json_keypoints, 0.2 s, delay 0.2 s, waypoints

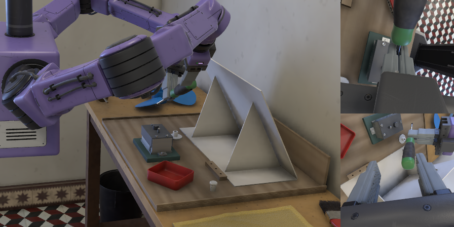R 441 -71 1132, 0 67 -75, 0 75 67, 54. L 455 92 1013, -16 -58 -80, -95 -13 29, 5. Base. Camera 29 -1315 1486, 28 90 -34, 96 -27 7
{"right": {"points": [440.7, -151.1, 1221.4, 440.5, -99.0, 1107.1, 440.6, -43.4, 1156.7]}, "left": {"points": [474.8, 161.1, 1108.8, 443.5, 90.4, 1016.2, 467.2, 93.7, 1009.0]}, "base": [0.0, 0.0, 0.000]}

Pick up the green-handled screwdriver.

{"right": {"points": [440.9, -151.3, 1221.1, 440.8, -99.2, 1106.8, 440.7, -43.7, 1156.3]}, "left": {"points": [464.0, 112.6, 1109.8, 431.3, 31.4, 1027.2, 451.4, 28.5, 1024.6]}, "base": [0.2, 0.0, 0.000]}
